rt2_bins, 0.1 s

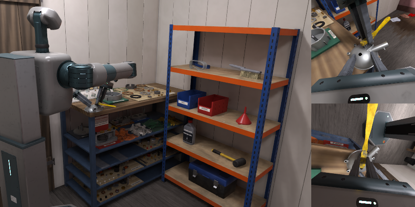R 582 119 925, -33 12 -93, -92 15 35, 21. L 558 189 906, 47 -60 -65, -78 -62 1, 58. Base. Camera -822 -1152 1470, 84 47 -28, 50 -86 4

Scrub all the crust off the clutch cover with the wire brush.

0 126 116 127 128 128 128 254 128 128 128 128 128 128 140 128 128 128
